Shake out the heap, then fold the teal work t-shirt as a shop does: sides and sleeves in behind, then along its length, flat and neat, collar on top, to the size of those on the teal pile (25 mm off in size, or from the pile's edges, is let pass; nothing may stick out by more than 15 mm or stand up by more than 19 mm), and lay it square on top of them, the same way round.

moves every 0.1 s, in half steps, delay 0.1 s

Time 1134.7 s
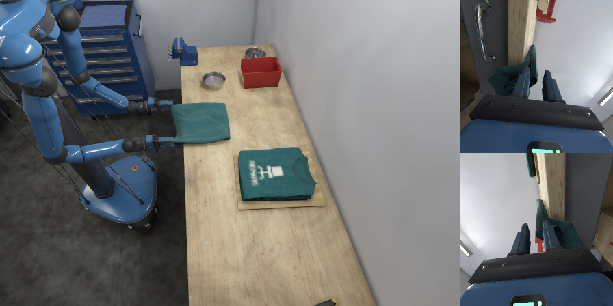C554 R429773457599500512500600500032e311738410 L420773525599500512500400501029e293738543

R477498494500500500503 L479498502500500500504
R478498495 L478498500
R479502494500500500519 L479502499500500500519
R481510502 L483510493
R482516509500500500524 L487518486500500500524
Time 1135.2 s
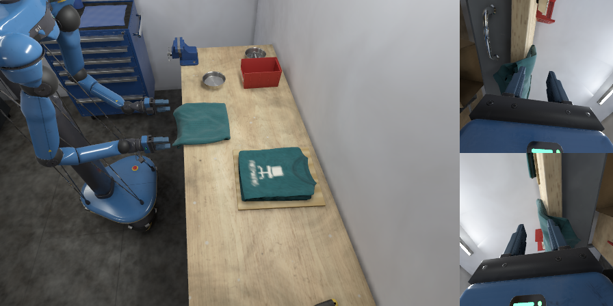C554 R423773455599500513500600500057e308736405 L413773525599500512500400501057e290737547

R484520512 L489520486
R486522511500500500514 L491520486500500500514
R490524512 L495524485
R495524513500500500509 L499526485500500500509
R498526514 L502524486
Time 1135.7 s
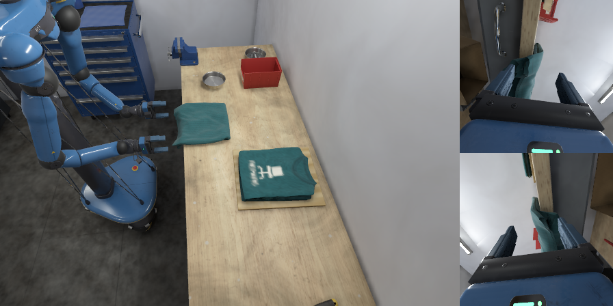C554 R419778458599500512500600500085e312736404 L411778521599501512500400501085e293737549

R499524512 L503522488
R499514507 L503514492
hold
hold
hold
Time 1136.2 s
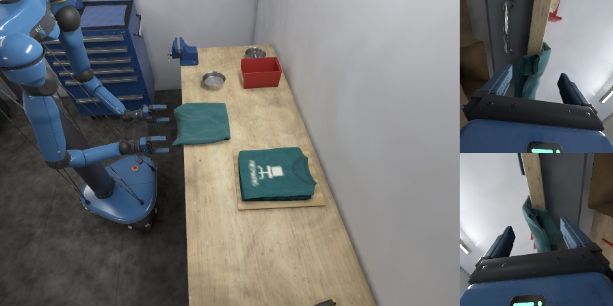C554 R419783461599500512500600500094e316738405 L411783519599500512500400501094e297739548

R504496494 L502496508
R509492487 L503492516
R513486480 L505486524
R515482472 L508482530502500499500
R516480470 L509482531
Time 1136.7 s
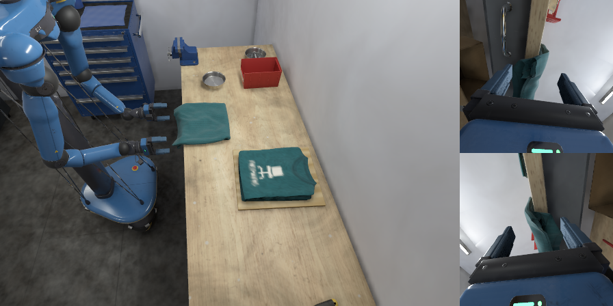C554 R420781458599500512500600500094e313737406 L412781522599501512501400500094e294738547

R515482472500498500500 L508482530
R514486478 L508486525
R510488484 L506490517
R505494493 L503494510
hold
